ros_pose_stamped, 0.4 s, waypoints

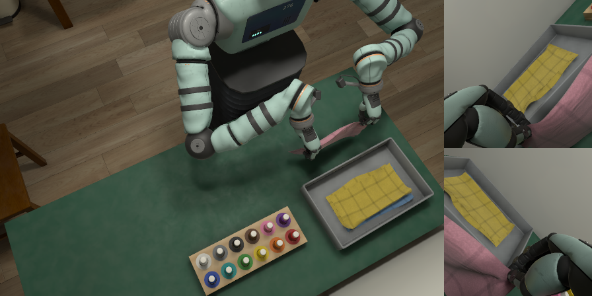R 448 -53 146, -1 0 -100, 100 2 -1, 0, tips 15 44 100, 18 52 105, 4 46 103. L 440 154 144, -1 0 -100, -100 -2 1, 0, tips 15 -39 102, 18 -47 106, 4 -37 100. Base. Camera 679 -462 1152, -32 17 -93, 45 89 1
right_pose: {position: {x: 0.4479, y: -0.0526, z: 0.1464}, orientation: {x: -0.699, y: -0.715, z: 0.001, w: 0.002}}
right_gripper: {position: 0.0000}
right_thumb: {thumb_x: 0.0153, thumb_y: 0.0439, thumb_z: 0.1001}
right_index: {index_x: 0.0180, index_y: 0.0515, index_z: 0.1054}
right_middle: {middle_x: 0.0039, middle_y: 0.0464, middle_z: 0.1027}
left_pose: {position: {x: 0.4396, y: 0.1537, z: 0.1440}, orientation: {x: 0.715, y: -0.699, z: -0.005, w: 0.005}}
left_gripper: {position: 0.0000}
left_thumb: {thumb_x: 0.0151, thumb_y: -0.0388, thumb_z: 0.1025}
left_index: {index_x: 0.0182, index_y: -0.0474, index_z: 0.1061}
left_middle: {middle_x: 0.0037, middle_y: -0.0367, middle_z: 0.1004}
base: {forward: 0.0000, left: 0.0000, turn_left: 0.000}

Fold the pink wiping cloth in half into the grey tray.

right_pose: {position: {x: 0.4796, y: -0.0163, z: 0.1378}, orientation: {x: -0.696, y: -0.718, z: -0.003, w: 0.000}}
right_thumb: {thumb_x: 0.0185, thumb_y: 0.0678, thumb_z: 0.0828}
right_index: {index_x: 0.0163, index_y: 0.0251, index_z: 0.0920}
right_middle: {middle_x: 0.0041, middle_y: 0.0402, middle_z: 0.0993}
left_pose: {position: {x: 0.4717, y: 0.1910, z: 0.1370}, orientation: {x: 0.718, y: -0.696, z: -0.002, w: -0.001}}
left_thumb: {thumb_x: 0.0170, thumb_y: -0.0612, thumb_z: 0.0897}
left_index: {index_x: 0.0157, index_y: -0.0257, index_z: 0.0956}
left_middle: {middle_x: 0.0037, middle_y: -0.0364, middle_z: 0.1002}
base: {forward: -0.0001, left: -0.0001, turn_left: 0.000}
